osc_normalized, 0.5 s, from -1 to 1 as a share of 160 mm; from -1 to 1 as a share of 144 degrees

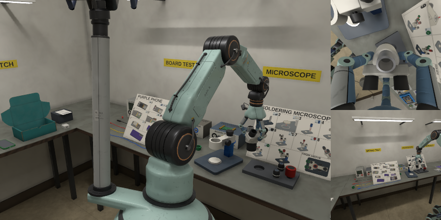R 507 -242 188, -1 -1 -100, 17 -98 0, 61, tips 0 -37 146, 32 19 146, -36 22 146. Base. Camera -697 -218 686, 90 31 -31, 33 -95 -1

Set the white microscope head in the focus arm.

[0.004, 0.459, 0.307, 0.002, -0.003, -0.232, 0.35, 0.000, 0.000, 0.000, 0.000, 0.000, 0.000, 0.000, 0.000, 0.000, 0.000, 0.000, 0.000]
